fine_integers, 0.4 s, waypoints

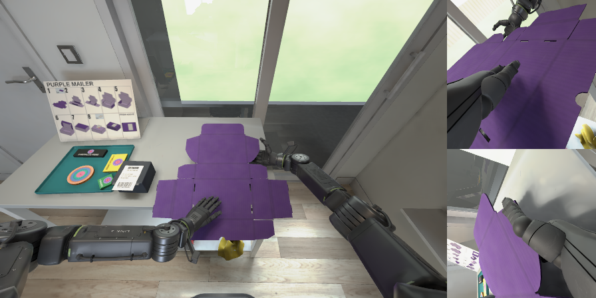R 645 -120 883, 1 98 19, 77 12 -63, 0, tips 77 64 56, 18 67 105, 3 67 105, -13 66 101, -23 69 92. L 378 59 795, 18 -17 -97, -82 51 -25, 25, tips 47 -87 62, 22 -120 81, 3 -129 86, -15 -122 82, -33 -103 72. Base. Head 0 45. Camera 135 0 1416, 71 0 -71, 0 -100 0
64532,-12003,88250,-12855,-5896,-7373,0,7667,6415,5550,1760,6746,10478,310,6746,10511,-1332,6574,10131,-2346,6930,9195,37775,5852,79462,-14672,26636,-3719,2463,4676,-8736,6233,2216,-12018,8092,344,-12902,8563,-1467,-12165,8172,-3316,-10303,7196,0,0,0,-13,7852

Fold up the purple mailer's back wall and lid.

64532,-12027,88248,-12849,-5896,-7377,0,7619,6424,5621,1760,6646,10578,318,6685,10497,-1291,6588,10117,-2350,6999,9190,39685,5311,75722,-15280,25818,-4711,2424,4673,-8740,6229,2212,-12021,8086,313,-12824,8552,-1483,-12116,8205,-3312,-10302,7198,-9,-6,6,-13,7837
